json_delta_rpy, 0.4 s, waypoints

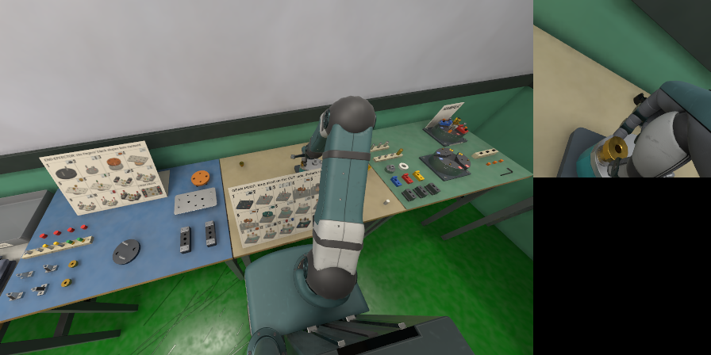R 612 -170 94, 0 0 -100, 95 -32 0, 10, tips 5 30 124, 16 65 125, 6 45 71. Base. Camera 13 158 818, 59 -12 -80, -20 -98 0

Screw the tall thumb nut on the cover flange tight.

{"arm": {"position": {"x": -1.6, "y": -1.8, "z": 0.4}, "rotation": {"roll": 0.2, "pitch": 0.1, "yaw": -0.2}, "grip": 0.19, "thumb": {"thumb_x": 1.9, "thumb_y": -5.2, "thumb_z": 0.6}, "index": {"index_x": 5.9, "index_y": 5.4, "index_z": 0.1}, "middle": {"middle_x": 0.0, "middle_y": 0.0, "middle_z": -0.8}}}
